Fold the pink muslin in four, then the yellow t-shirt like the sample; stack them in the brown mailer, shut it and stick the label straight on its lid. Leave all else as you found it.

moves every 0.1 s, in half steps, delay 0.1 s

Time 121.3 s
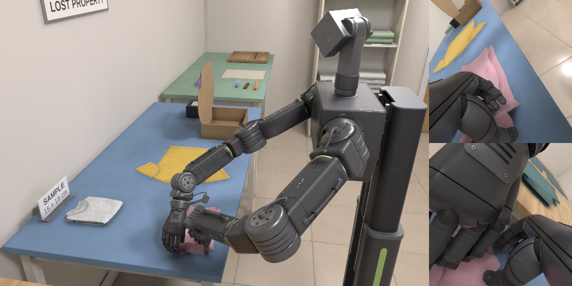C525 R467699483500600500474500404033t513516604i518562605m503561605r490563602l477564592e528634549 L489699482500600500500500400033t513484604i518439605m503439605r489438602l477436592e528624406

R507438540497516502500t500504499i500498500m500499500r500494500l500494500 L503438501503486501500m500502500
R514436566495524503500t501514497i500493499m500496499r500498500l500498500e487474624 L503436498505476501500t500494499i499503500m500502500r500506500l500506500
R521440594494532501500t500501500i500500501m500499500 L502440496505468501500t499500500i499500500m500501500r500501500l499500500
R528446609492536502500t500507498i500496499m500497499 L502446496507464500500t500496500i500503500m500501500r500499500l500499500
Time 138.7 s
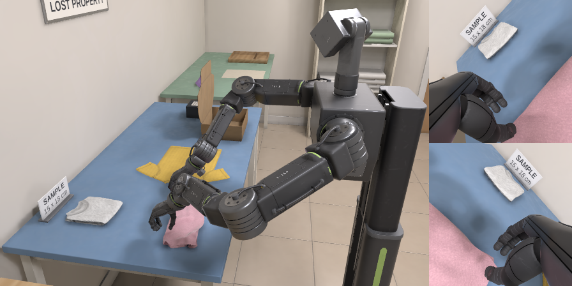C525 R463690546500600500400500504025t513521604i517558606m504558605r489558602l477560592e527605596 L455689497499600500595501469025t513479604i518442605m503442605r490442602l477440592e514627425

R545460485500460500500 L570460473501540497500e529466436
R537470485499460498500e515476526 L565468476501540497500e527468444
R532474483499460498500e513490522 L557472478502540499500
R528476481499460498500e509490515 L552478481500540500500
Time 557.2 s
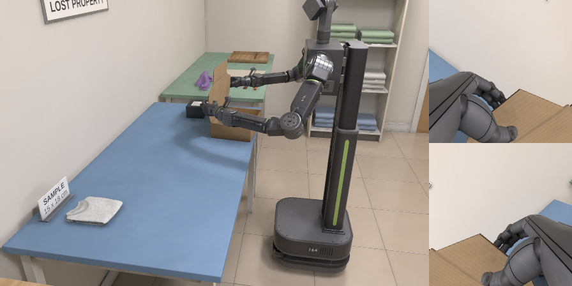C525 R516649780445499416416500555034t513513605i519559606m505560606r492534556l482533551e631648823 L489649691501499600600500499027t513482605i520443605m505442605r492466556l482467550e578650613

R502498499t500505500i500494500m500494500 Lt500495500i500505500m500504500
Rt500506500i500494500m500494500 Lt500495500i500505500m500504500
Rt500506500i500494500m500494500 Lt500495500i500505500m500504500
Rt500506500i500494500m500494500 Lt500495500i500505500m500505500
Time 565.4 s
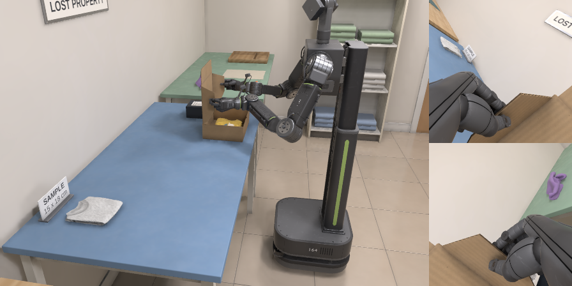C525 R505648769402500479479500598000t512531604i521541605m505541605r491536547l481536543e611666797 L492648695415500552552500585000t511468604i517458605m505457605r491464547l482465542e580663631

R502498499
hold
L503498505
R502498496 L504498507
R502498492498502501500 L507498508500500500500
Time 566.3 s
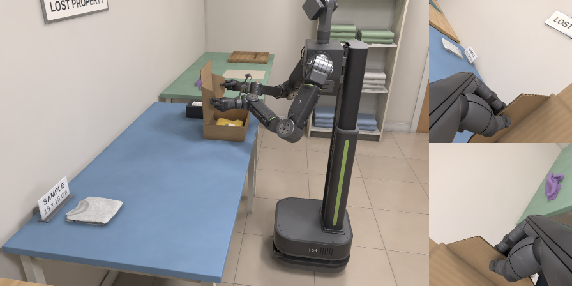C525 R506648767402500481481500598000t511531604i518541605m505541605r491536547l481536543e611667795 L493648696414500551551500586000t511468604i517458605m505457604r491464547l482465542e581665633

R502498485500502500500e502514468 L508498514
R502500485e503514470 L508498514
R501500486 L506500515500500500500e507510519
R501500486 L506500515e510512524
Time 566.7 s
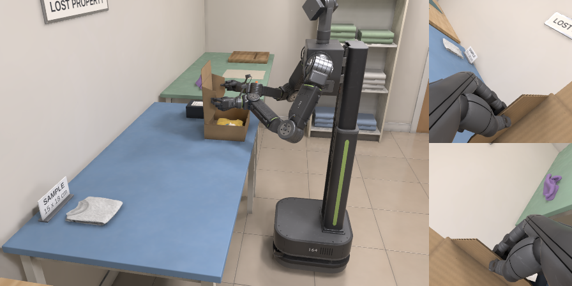C525 R506648765401500483483500599000t511530604i518540605m505541605r491536547l481536543e611669791 L494648698414500550550500586000t511468604i517458605m505457604r491464547l482465542e583667636

R501500486 L505500516e513514525
R501500486 L505500516e511510522
R501500486 L505500516
hold
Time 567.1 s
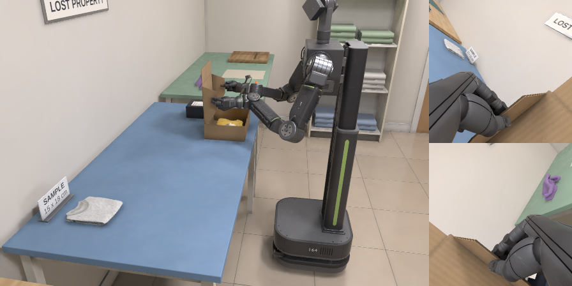C525 R506648764401500484484500599000t511530604i518541605m505542605r491536547l481536543e610669789 L494648699413500549549500587000t511468604i517457606m505456605r491464547l482465542e585669640

Lm500509496
hold
Lm499510495
Lm498512494
hold
R499498491t501511496i499493497m500494497 L502500508t501487495i501508497m500506497
R501498490500494500500t501500500i500501500m500499500 L503500510500508500500t501500500i500499500m501500500
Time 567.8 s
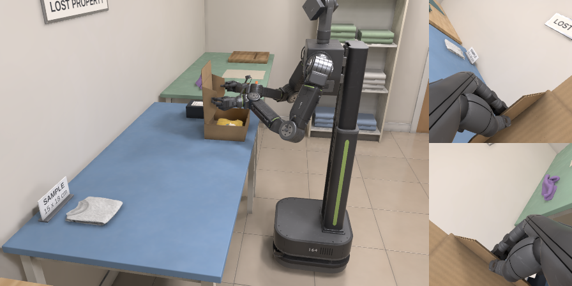C525 R506648763401500485485500599000t511530604i518541605m505542605r491536547l481536543e610669788 L494648700413500549549500587000t511467604i517456606m505455605r491464547l482465542e585669641

R501498490500490500500t500499500m500501500 L506500510500510500500t500501500m501499500
R503498489501488502500t500499500i499500500m500501499 L509498511500514500500t499501500i498498501m500498500
R506498490499486503500t500498500i499500500m500501499 L509498511500514500500t499501500i499497501m500498500
R506498487498484501500t500498500i499500500m500501500 L509498511501516502500t500502500m500498500
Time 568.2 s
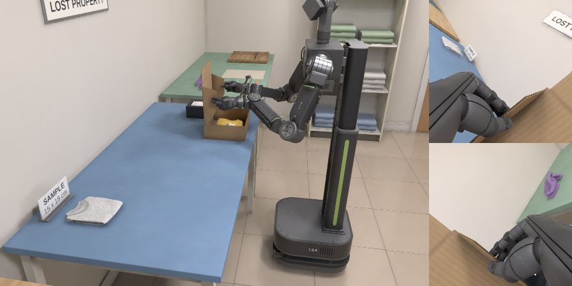C525 R506649762402500481481500598005t512528604i519545606m505546606r491536547l481536543e611669789 L495649701415500552552500585004t511470604i517454607m506453605r491464547l482465542e585669640

R506498487500484500500t500492500i500510499m499509499r500500502l501498502 L508498509501516502500t501508500i499490499m500492499r500502502l500501501
R505498488500484500500t500486500i500516498m500516499r500499503l500499502 L509498511500516500500t501513500i501488497m500486499r500502505l500502504
R505498488500486500500t501487500i501520496m500519498r500498506l500499503 L508500509500514500500t501513500i502482496m500485499r500501504
R505498488500486500500t501494500i501515495m500515498l500499502 L509500511500514500500t501507500i503485495m499492500r500500503l501501505
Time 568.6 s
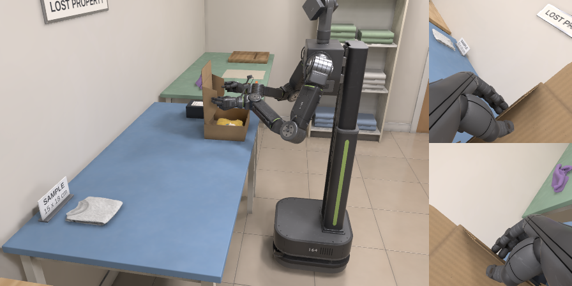C525 R507648759404500472472500596023t512520604i518556606m504556605r491535549l482534544e612669792 L496648703420500560560500580021t512477605i516443606m506443605r492466549l482466544e585668636

R503498486500486500500t501500500i501509496m500509498r500500503l501498503 L509498511500514500500i503490496m499497500r500500502
R502498487501484502500i501503498r500500502l501499503 L507498512500516500500i502500501l501500503
R502498487500484500500t500501500i501499501m501499501l501499502 L507500512500516500500i501506503m499503500r500500502
R502498487500486500500i501497502m501496501r500500502 L505500513500514500500i500507503m499504500
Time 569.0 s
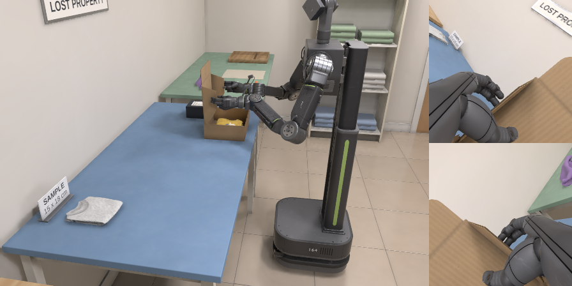C525 R507648757407500464464500593045t513515604i519572601m505572603r491534554l482532548e613668794 L498648705425500566566500575041t512484605i520429602m505432605r492466553l482467549e585667634

R502498487500486500500i501494502m501493501l500500501 L507500512500514500500i500505501m499506500r500500502l500500501
R502498487500488500500i500493502m500492501 L506498510500514500500i500504501m500506500
R502498487501488502500i500493502m500491501 L506498510500512500500m500507499
R503498489500490500500i500495501m500491500l500501501 L505498509500510500500i499503500
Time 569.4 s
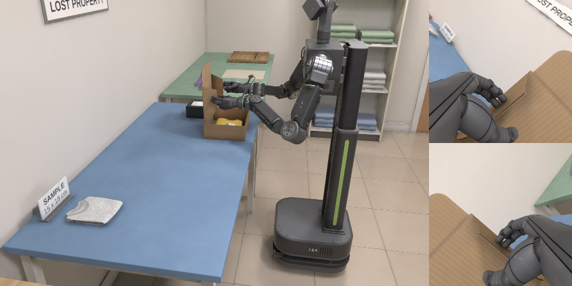C525 R507648755410500456456500590041t513515604i521567604m506570605r491534555l482532549e613667797 L499649707431500572572500569038t513484605i520436605m505433606r492466555l482467550e585666631

R502500492500492500500i500496501m500491500 L504498507i499501500m500506499
Ri499499500 L503498505501504502500m500505499
R501500497m500494499 Li500499500m500505499
Ri500501500 L501498502
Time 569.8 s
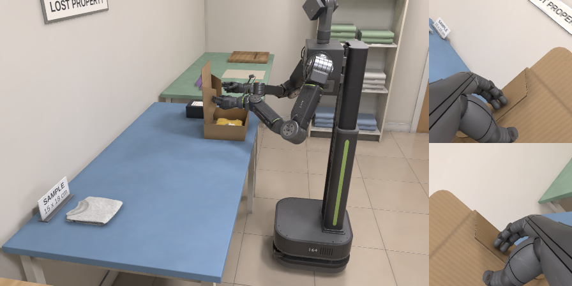C525 R507648753412500452452500588035t513515604i520562605m506563606r491534556l482533550e613666798 L499649708434500575575500566035t513484605i519438606m505437605r492466555l482467550e585665630

hold
Rm499497500
R501498502m499498500 L502498499m501502500
R503498505m499499500 L501498495
R504498511 L500498488m501501500
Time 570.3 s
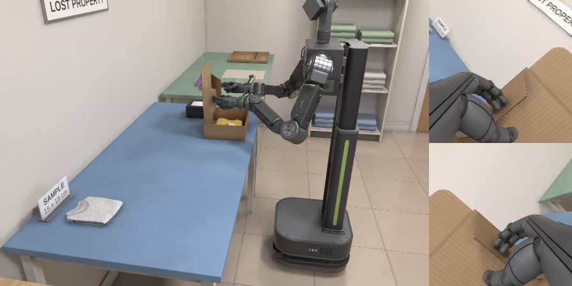C525 R507648753412500452452500588034t513515604i520563605m505561605r491534556l482533550e613666798 L499648708435499576576500565034t513484605i520437606m505439605r492466555l482467550e585665630

R506500518 L499498482499500498500
R508500521m500501500 L499498479m499500500
R506500522500502500500 L500498477498498501500
R506498522 L498500478498498501500m499499500
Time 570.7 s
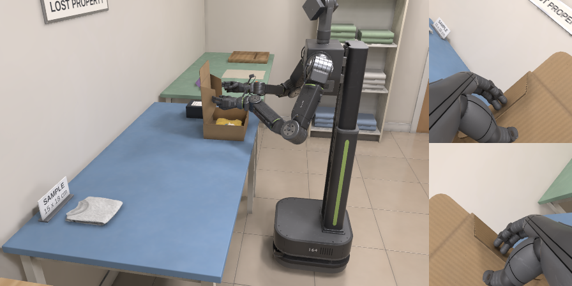C525 R508648756412500452452500588034t513515604i520563605m505561605r491534556l482533550e615665800 L499648706434500576576500566034t513484605i520437606m506439605r492466555l482467550e585664627

R506498518m501501500 L499500479
R505498513 L500500484
R505498509
hold
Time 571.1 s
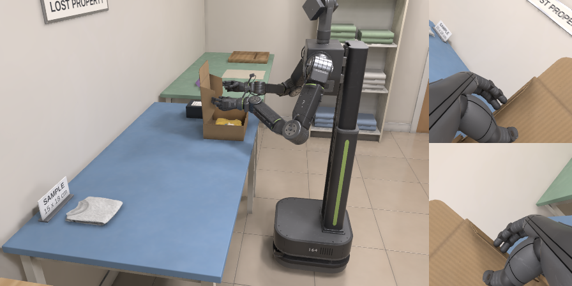C525 R509648759412500453453500588035t513515604i520563605m506563605r491534556l482533550e616664803 L498648702434500575575501566035t513484605i520437606m505437605r492466555l482467550e586663625

L502498499
Lm500499501
hold
Rm499500500
Li501500500
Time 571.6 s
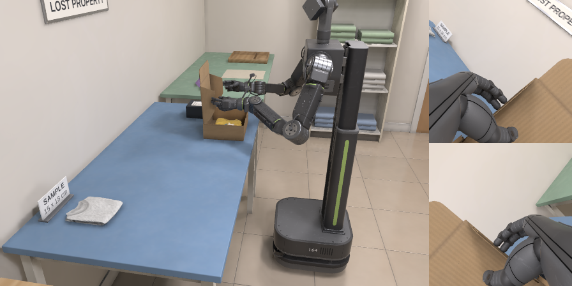C525 R509648760412500453453500588035t513515604i520563605m505563605r491534556l482533550e617664803 L498648702434500575575501566035t513484605i520437606m505436606r492466555l482467550e586663624

Ri499500500
Lm501501499
Li500501499
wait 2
Rm501500500
Ri501499500
Lm499500500
R501500502 L501500497i499501501
R502500508m500500501 L500500493
R501500513 L499500487502498499500
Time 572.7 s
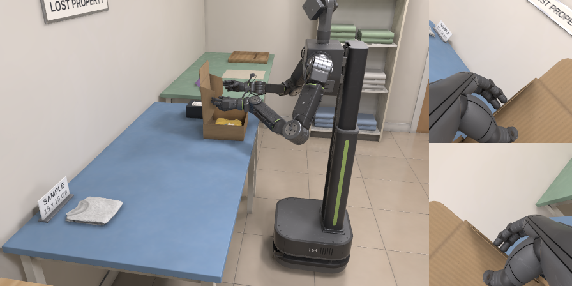C525 R509648760412500453453500588035t513515604i520563605m506563605r491534556l482533550e617664803 L498648702434500575575500566035t513484605i520437605m505437605r492466555l482467550e586663624

R500498519501502502500m499500500 L494498482
R499498522 L492498482
R497500518 L491500485
R493500516 L488500488
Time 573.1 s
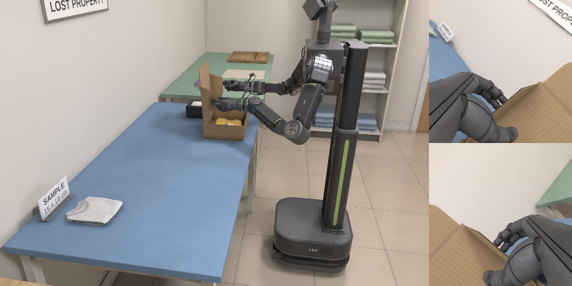C525 R509648763412500453453500588035t513515604i520563605m505563605r491534556l482533550e617663805 L497648699433500574574500567035t513484605i520437606m505437605r492466555l482467550e586662623

R488500512i499500500 L484498493
R485498509 L482498497i500500499
R482498506 L484498500
R486498504 L487500501i500499500
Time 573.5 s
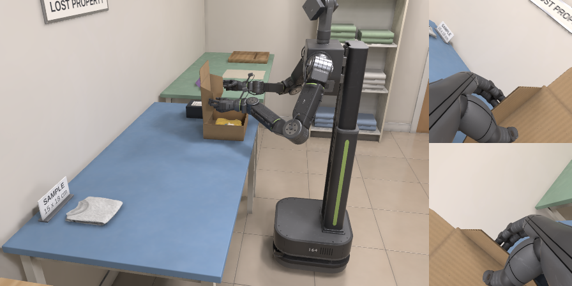C525 R507649765411500454454499589035t513515604i520563605m505563605r491534556l482533550e617662805 L494648697433500574574500567035t513484605i519438605m505437605r492466555l482467550e585661622

hold
hold
hold
R508498505500496500500
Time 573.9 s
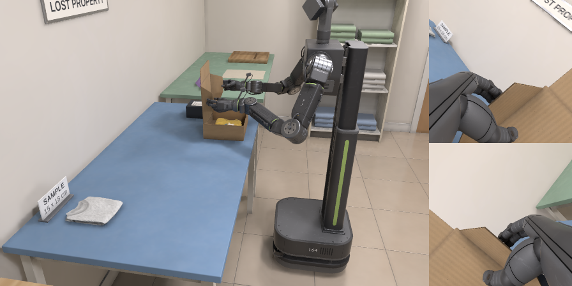C525 R504649766411500454454499589035t513515604i519563605m505563605r491534556l482533550e615662805 L492649698433500574574500567035t513484605i519436605m505437605r492466555l482467550e584661623

R511496510500492500500
R514494515500486500500i501500500
R518494519500482500500
R520492523500478500500
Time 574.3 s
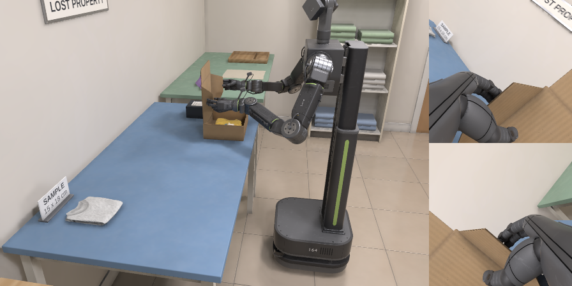C525 R506648767413500450450500587035t513515604i520563605m505563605r491534556l482533550e617661808 L492649697433500574574500567035t513484605i519436605m505437605r492466555l482467550e584661623

R523490526500474500500
R520488530499470498500
R518486531499466498500
R516484530500464500500e518440554
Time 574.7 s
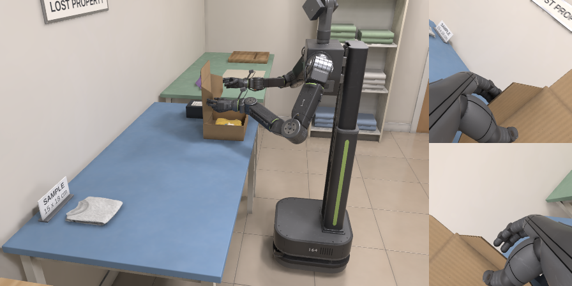C525 R509647771422500438438500578035t513515604i520563605m505563605r491534556l482533550e622654817 L492649698433500574574500567035t513484605i519436605m505437605r492466555l482467550e584661623

R510482529500462500500e511440549
R502480527500460500500e500448539
R494478525500458500500e492462526
R485476523500458500500e481478511 Lr500500501
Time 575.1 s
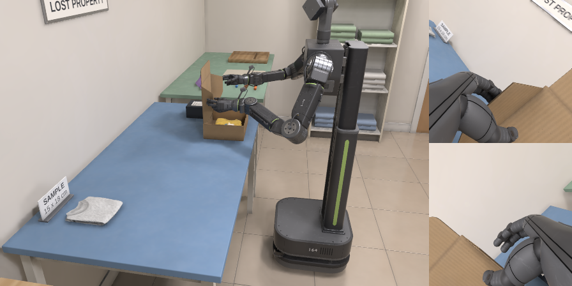C525 R511644776438500421421500562035t513515604i520563605m505563605r491534556l482533550e624644826 L492649698433500574574500567035t513484605i519436605m505437605r492466555l482467550e584661623

R478474522500458500500e469492500
R473474521502458499500e457498491
R470470520502458499500e443498487
R470468516502458499500e435494485
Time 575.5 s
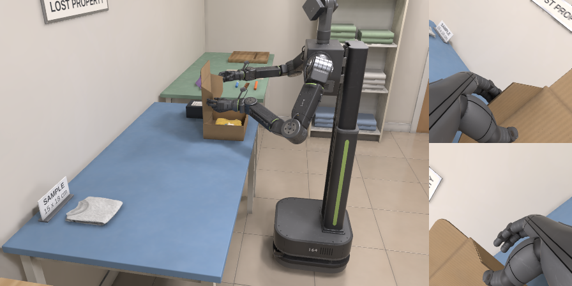C525 R508640779460499408408500540035t513515604i520563605m505563605r491534556l482533550e620641827 L492649698433500574574500567035t513484605i519436605m505437605r492466556l482467550e584661623

R473464509503460501500e431486485
R476456503513474502500
R482448497526488501500 L502498499
R484438489536500502500
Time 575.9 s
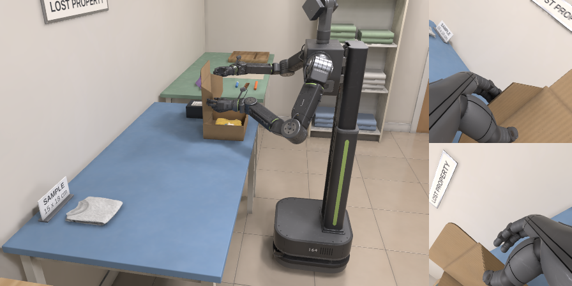C525 R504634782483502402402500517035t513515604i520563605m505563605r491534556l482533550e609639825 L492649698433500574574500567035t513484605i519436605m505437605r492466556l482467550e584661623

R484428481541506503500
R484422472541508503500
R482418466541508503500
R482418462541508503500
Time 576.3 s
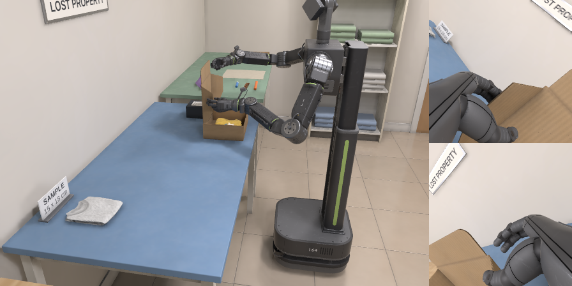C525 R500623779482524405402495518035t513515604i520563605m505563605r491534556l482533550e604626829 L492649698433500574574500567035t513484605i519436605m505437605r492466556l482467550e584661623

R483422459543508505500
R483430456543508505500
R483440452543508505500e461432489
R483456452540508504500
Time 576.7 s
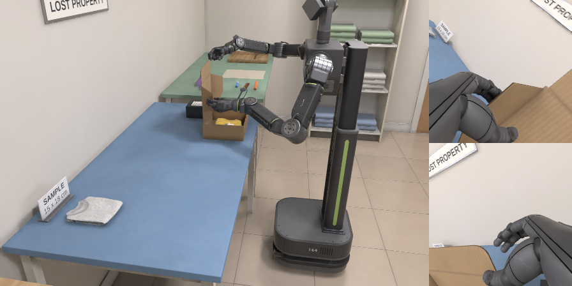C525 R496611772477547415403488520035t513515604i520563605m505563605r491534556l482533550e598612830 L492649698433500574574500567035t513484605i519436605m505437605r492466556l482467550e584661623

R483470452541508503500
R485482451541508503500
R485490448543508505500
R487494443543508505500
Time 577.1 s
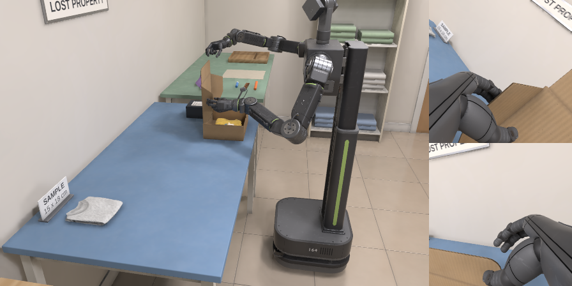C525 R493605764472566430404481520035t513515604i520563605m505563605r491534556l482533550e590603827 L492649698433500574574500567035t513484605i519436605m505437605r492466556l482467550e584661623

R487496438541508503500
R487498435540508504500
R487500435540508504500
R488500440538508505500e452464447
